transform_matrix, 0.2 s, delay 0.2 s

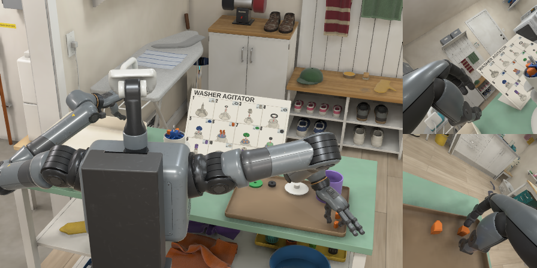R 325 -618 30, -1 -2 -100, -64 -77 2, 67, tips 17 25 125, 25 63 124, 6 153 101, -22 144 97. L 604 143 285, 46 -36 -81, -64 50 -58, 36, tips 17 -20 123, 26 -73 124, 6 -73 124, -15 -73 121. Base. Camera -1220 -272 1161, 88 7 -46, 8 -100 1
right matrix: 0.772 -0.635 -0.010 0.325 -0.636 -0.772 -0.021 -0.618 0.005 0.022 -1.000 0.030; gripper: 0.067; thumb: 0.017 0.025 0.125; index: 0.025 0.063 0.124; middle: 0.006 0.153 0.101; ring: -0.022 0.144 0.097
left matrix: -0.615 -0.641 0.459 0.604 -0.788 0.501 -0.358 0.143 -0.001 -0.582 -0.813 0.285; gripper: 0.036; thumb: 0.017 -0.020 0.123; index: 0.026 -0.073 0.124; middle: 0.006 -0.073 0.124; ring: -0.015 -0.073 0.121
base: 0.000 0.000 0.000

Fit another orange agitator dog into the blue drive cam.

right matrix: 0.772 -0.636 -0.010 0.325 -0.636 -0.772 -0.021 -0.618 0.005 0.022 -1.000 0.030; gripper: 0.041; thumb: 0.020 0.042 0.122; index: 0.025 0.055 0.121
